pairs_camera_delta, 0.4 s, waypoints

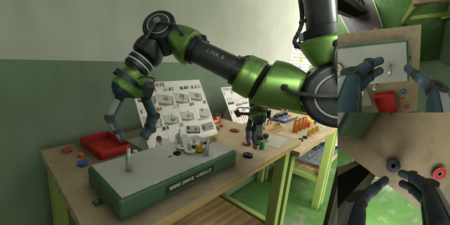R 329 117 814, -3 97 24, 4 -24 97, 18, tips 0 -18 146, 12 17 147, -12 17 147. L -83 49 491, -3 97 24, -88 9 -47, 39, tips 0 29 145, 12 -28 147, -12 -28 147. Base. Camera 360, 3 -97 -24

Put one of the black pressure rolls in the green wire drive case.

R: position x=+0 y=+0 z=+0 rotation rx=-0.1 ry=+0.0 rz=+0.3 grip=-1 thumb thumb_x=+0 thumb_y=+0 thumb_z=+0 index index_x=+0 index_y=+0 index_z=+0 middle middle_x=+0 middle_y=+0 middle_z=+0 | L: position x=+1 y=+0 z=-1 rotation rx=-0.1 ry=+0.5 rz=+0.1 grip=-1 thumb thumb_x=+0 thumb_y=-1 thumb_z=+0 index index_x=+0 index_y=+0 index_z=+0 middle middle_x=+0 middle_y=+0 middle_z=+0 | base forward=+4 left=-1 turn_left=+2.9
